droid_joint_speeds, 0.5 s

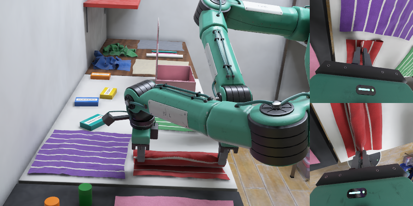R joints 98 -7 -117 94 99 -74 98, 446 99 46, 0 -22 -98, -3 -98 22, 8. L joints 77 26 -88 77 88 -74 47, 679 92 44, -1 -23 -97, -3 -97 23, 8. Torso joints 617. Base. Camera 675 976 570, -3 -93 -38, -100 1 4

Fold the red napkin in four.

[-0.13, -0.25, -0.03, -0.34, 0.06, -0.37, -0.07, 0.95, -0.17, 0.15, 0.16, 0.00, 0.18, 0.21, -0.27, 0.95, -0.003, 0.000, 0.000, 0.000]
